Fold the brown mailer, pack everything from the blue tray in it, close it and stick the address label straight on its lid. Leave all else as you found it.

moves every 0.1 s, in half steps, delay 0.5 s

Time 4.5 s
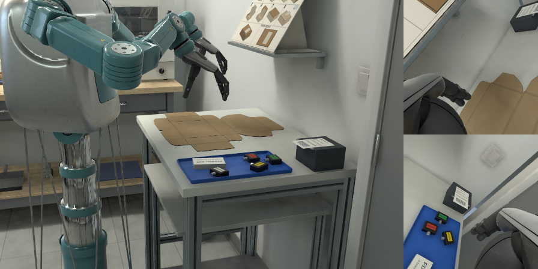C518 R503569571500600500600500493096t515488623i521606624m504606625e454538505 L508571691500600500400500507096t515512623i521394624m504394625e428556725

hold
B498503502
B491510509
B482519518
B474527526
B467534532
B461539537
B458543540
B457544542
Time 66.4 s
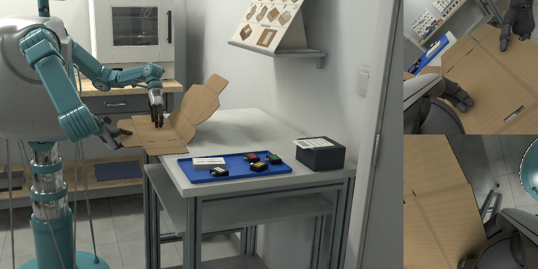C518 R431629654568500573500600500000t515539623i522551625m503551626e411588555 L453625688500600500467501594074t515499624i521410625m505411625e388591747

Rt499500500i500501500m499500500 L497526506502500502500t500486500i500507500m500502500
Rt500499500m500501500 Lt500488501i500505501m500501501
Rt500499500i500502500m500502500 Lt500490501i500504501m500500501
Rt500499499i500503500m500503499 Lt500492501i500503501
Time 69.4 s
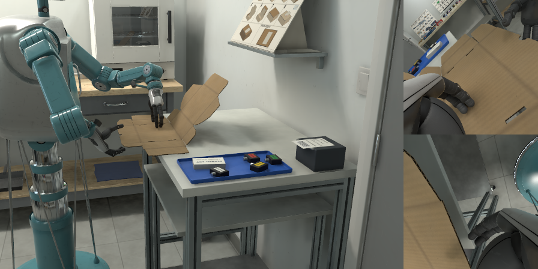C518 R421631648568500573500600500078t515500625i521593625m504593626e405588550 L453625688501600499467501594073t515499624i521411626m504412625e388591747

R498514482522536541500 Li500501500
R499514480522536541500
R499512480522534541500 Lt500493500i500503500
R500512484522534541500
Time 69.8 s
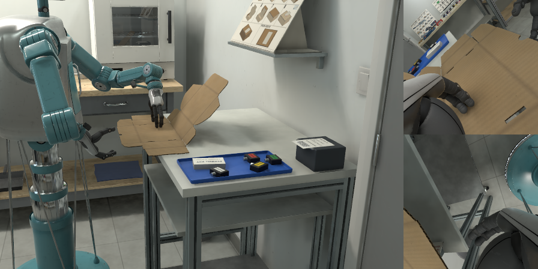C518 R415632643573502568493600505078t515500625i521593625m504593626e401588547 L453625688501600499467501594073t516499624i521410625m504411625e388591747

R500510488522536541500 Li500502500
R498508488522536541500 Lt500495500
R498508488524534541500 Li500501500
R500510488526534539500
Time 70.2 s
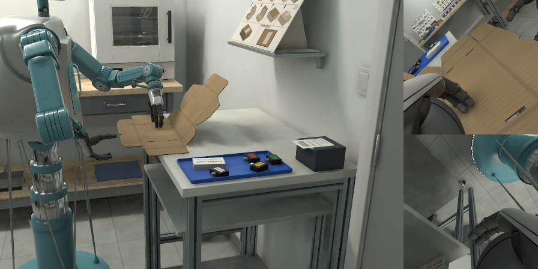C518 R415636637586517549467591526078t515500625i521593625m504593626e398587544 L453625688501600500467501594073t516499624i521411625m505412625e388591747

R500510488525534537500 Lt499496500m500499500
R501508490526534539500
R501506492526534543500
R501504496524534543500 Lt499497501i500501500
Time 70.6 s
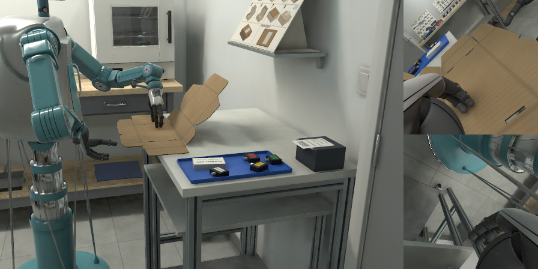C518 R414638634588537530453571552078t515500625i521593625m504593626e396585542 L453625688501600499467501594073t516499624i521410625m505411625e388591747

R500504498520534544500
R500504498518534544500e511484494
R502504500518534544500
R502504500520534542500
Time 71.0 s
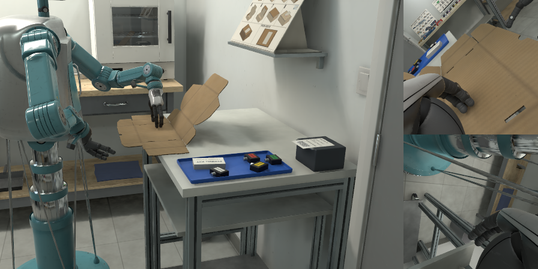C518 R413641631580557517452545576078t515500625i521593625m504593626e395582538 L453625688501600500467501594073t516498624i521410625m505411624e388591747

R500504498520536542500
R500504500522536541500
R501502504524536541500 Lt500496500
R499504504522534541500
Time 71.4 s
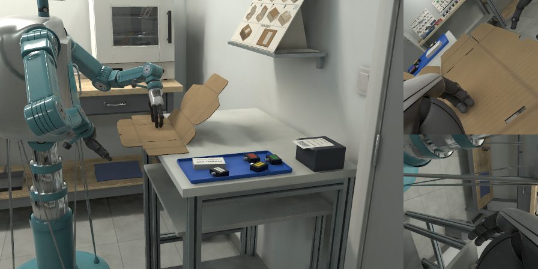C518 R412642630562578510464517592078t515500625i521593625m504593626e396578536 L453625688501600500467500594073t516499624i521410625m505411624e388591747

R499504504522534541500
R501504504522536539500
R503506506521534537500
R519522518514524526500 Lt499497501
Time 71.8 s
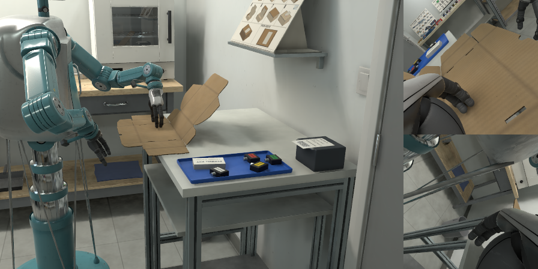C518 R411643630538592510488494599078t515500625i521593625m504593626e395575534 L453625688501600500467500594073t516499624i521410625m505411624e388591747

R537536531505512509500
R539512531502502500500
R531474520500496500500
R526450513498490500500 Lt500495500i500502501m499500501
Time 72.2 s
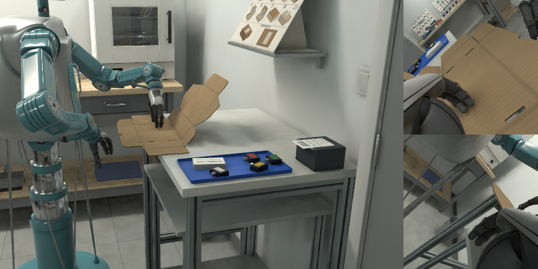C518 R409644631513597519518478596078t515500625i521593625m504593626e392574533 L453625688501600500467501594073t516499624i522410625m505411624e388591747

R526444511496484501500 Lt500494500i500503501
R534442513494482501500 Lt500493501m500501501
R540444515492480501500m499502499 Lt500494500i500503500
R544446514492478503500
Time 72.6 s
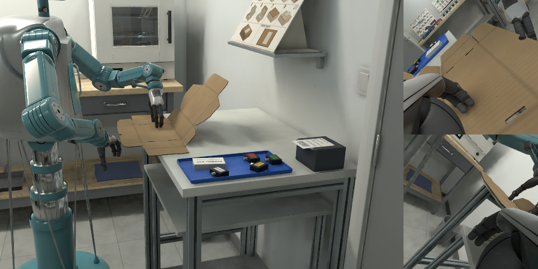C518 R415647636507597524527475593078t515500625i521593625m504593626e394580537 L453625688501600500467500594073t516499624i521410625m505411624e388591747

R546448510490476503500 Lt499493500
R546448508490478501500m499502500 L495526505t499494500
R546448510490482501500 Lm500500501
R544450512490488501500m498502500 Lt499495501i500502501
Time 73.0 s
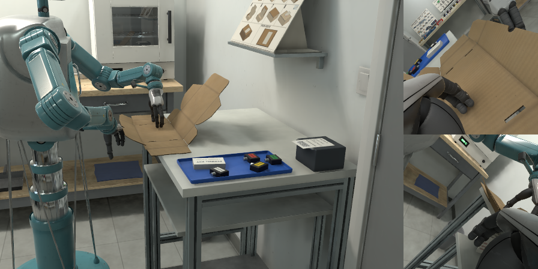C518 R422635638504598520515479597078t515500625i521593625m505592626e407571537 L453625688501600500466501594073t516498624i521410625m504411625e388591747

R545450516490494501500 Lt499496501
R549460519488496500500 Li501501500
R556474523486498500500
R551490521488498500500 Lt500493500i501503500
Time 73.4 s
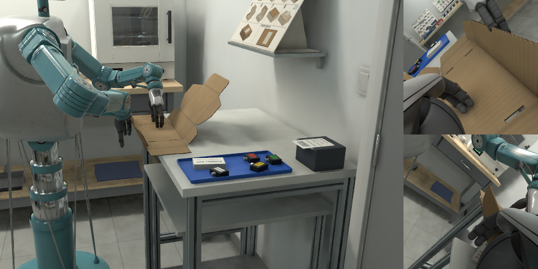C518 R429625639501599515501485599078t515500625i521593625m505593625e415565540 L453625688501600500466501594073t516499624i521410625m504411625e388591747

R543500518490500499500m498504500
R530504512 Lt500494500
R521506505497502496500m496509500 Li501502500
Rm496510500 Lt501496500i501501500
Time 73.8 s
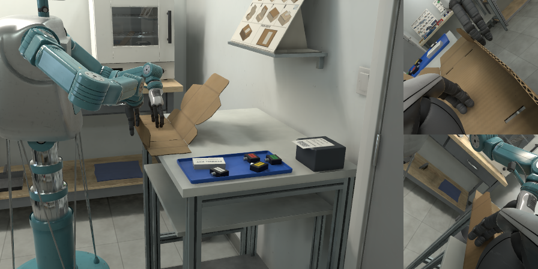C518 R438617642500600506495494600078t515500625i521593625m504593625e423562545 L453625688501600500466501594073t516499624i520411625m504411625e388591747

Rm495512500
R516504502500506500500t500498500i500502500m495515500 Lt501496501m501499501
R535492501510518499500t500492500i500508500m494521499 Lt501497501
R554478498520532497500i500506500m493523498
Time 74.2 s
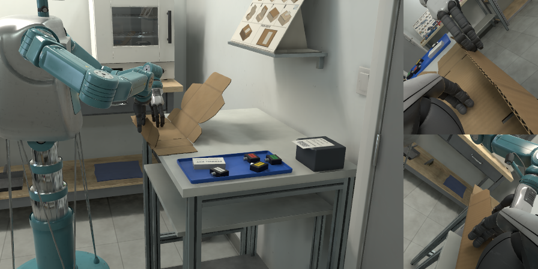C518 R443616644499600500493499600076t515500625i521593625m507588625e429562552 L453625688502600499466502594072t514498624i520411625m503412625e387591747

R540470500528544496500i500505500m492520497 Li501500501
R517470506531552494500i500502500m491517497
R501484510527548492500
R493502511522540495500m499499501 Lt505495501i500502500m501500500
